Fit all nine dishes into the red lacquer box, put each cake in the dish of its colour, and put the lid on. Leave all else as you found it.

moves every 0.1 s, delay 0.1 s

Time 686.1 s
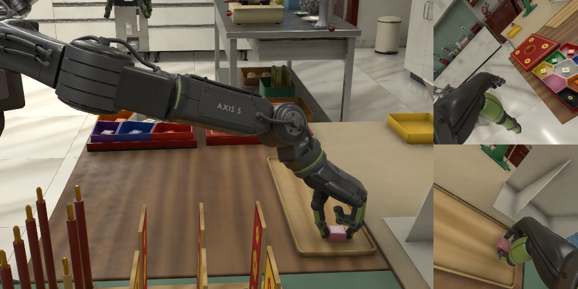C522 R551620448501600500600499494013t515527624i515566625m506543572r490541564l479540557e459547426 L433557648500600501400500503096t515512623i521394624m504394625r487393622l472396602e347551653

Rm500500497r500501498l500500498
Rt501505499i501494499r499501498
hold
R498498500
hold
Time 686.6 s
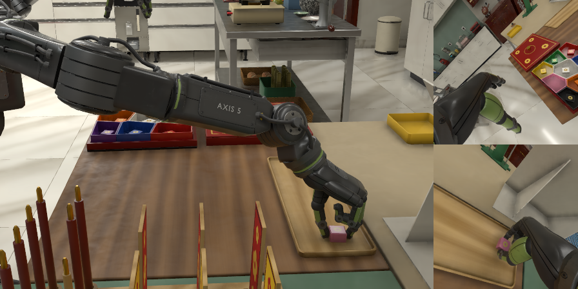C522 R551620448501600500600499494013t515527625i515566626m506543569r490541561l479540556e459547426 L433557648500600501400500503096t515512623i521394624m504394625r487393622l472396602e347551653

hold
hold
R499486501
R498473502
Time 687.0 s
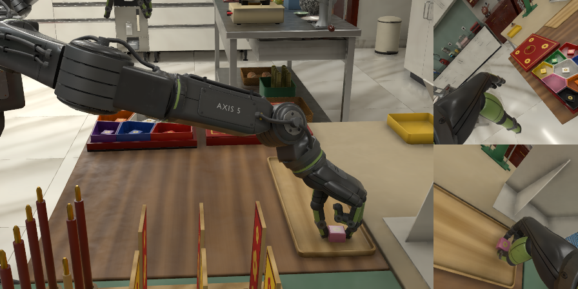C522 R551618449501600500600499494013t515527625i515565626m506543569r490541561l478540556e458546425 L433557648500600501400500503096t515512623i521394624m504394625r487393622l472396602e347551653

R494462509500499500500
R488459520500497500500
R480467535500494500500
R472480548500492500500
